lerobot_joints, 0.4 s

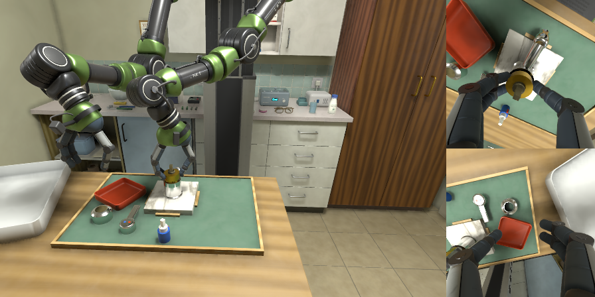R joints 20 21 83 38 -108 85, 578 -345 1040, 4 -7 -100, -11 -99 6, 62, tips 0 -40 145, 12 39 146, -12 39 146. L joints -43 42 39 -15 -111 -28, 515 -153 981, 4 -10 -99, -35 93 -11, 34, tips 0 25 144, 12 -24 146, -12 -26 146. Torso joints 816. Base. Camera 1117 4 1343, -90 -2 -43, -3 100 2
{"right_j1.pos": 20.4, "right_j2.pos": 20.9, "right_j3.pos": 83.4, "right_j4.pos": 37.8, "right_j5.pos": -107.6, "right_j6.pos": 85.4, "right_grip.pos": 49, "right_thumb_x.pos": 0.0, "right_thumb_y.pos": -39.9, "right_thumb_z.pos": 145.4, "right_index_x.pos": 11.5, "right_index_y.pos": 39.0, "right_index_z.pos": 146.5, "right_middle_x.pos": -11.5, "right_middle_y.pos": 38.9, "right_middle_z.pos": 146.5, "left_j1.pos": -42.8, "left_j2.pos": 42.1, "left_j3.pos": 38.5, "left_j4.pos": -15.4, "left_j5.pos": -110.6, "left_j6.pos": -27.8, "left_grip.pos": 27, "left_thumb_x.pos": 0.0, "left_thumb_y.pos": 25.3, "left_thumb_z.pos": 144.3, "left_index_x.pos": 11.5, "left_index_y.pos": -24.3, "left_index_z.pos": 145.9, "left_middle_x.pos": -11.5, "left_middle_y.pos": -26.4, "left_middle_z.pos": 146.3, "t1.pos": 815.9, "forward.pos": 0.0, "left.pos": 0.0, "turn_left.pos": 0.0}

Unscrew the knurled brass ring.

{"right_j1.pos": 20.2, "right_j2.pos": 20.9, "right_j3.pos": 83.5, "right_j4.pos": 37.8, "right_j5.pos": -107.6, "right_j6.pos": 85.5, "right_grip.pos": 49, "right_thumb_x.pos": 0.0, "right_thumb_y.pos": -40.1, "right_thumb_z.pos": 145.4, "right_index_x.pos": 11.5, "right_index_y.pos": 39.9, "right_index_z.pos": 146.5, "right_middle_x.pos": -11.5, "right_middle_y.pos": 39.4, "right_middle_z.pos": 146.5, "left_j1.pos": -38.6, "left_j2.pos": 42.6, "left_j3.pos": 37.7, "left_j4.pos": 14.5, "left_j5.pos": -110.7, "left_j6.pos": 26.6, "left_grip.pos": 15, "left_thumb_x.pos": 0.0, "left_thumb_y.pos": -6.7, "left_thumb_z.pos": 130.3, "left_index_x.pos": 11.5, "left_index_y.pos": -0.4, "left_index_z.pos": 137.0, "left_middle_x.pos": -11.5, "left_middle_y.pos": 0.6, "left_middle_z.pos": 136.4, "t1.pos": 815.8, "forward.pos": 0.2, "left.pos": 0.0, "turn_left.pos": 0.0}
